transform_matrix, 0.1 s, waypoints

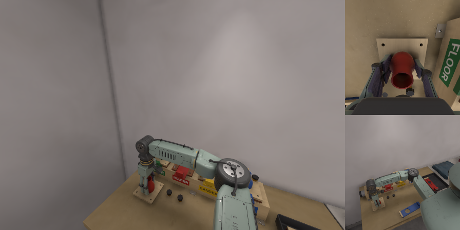R 608 368 35, 0 0 -100, 100 0 0, 56. Base. Camera 240 42 570, 85 43 -29, 45 -89 0
matrix: 0.000 1.000 0.001 0.608 1.000 0.000 0.001 0.368 0.001 0.001 -1.000 0.035; gripper: 0.056
base: 0.000 0.000 0.000

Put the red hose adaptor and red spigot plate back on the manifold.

matrix: -0.010 1.000 0.003 0.609 1.000 0.010 -0.002 0.365 -0.002 0.003 -1.000 0.093; gripper: 0.053
base: 0.000 0.000 0.001
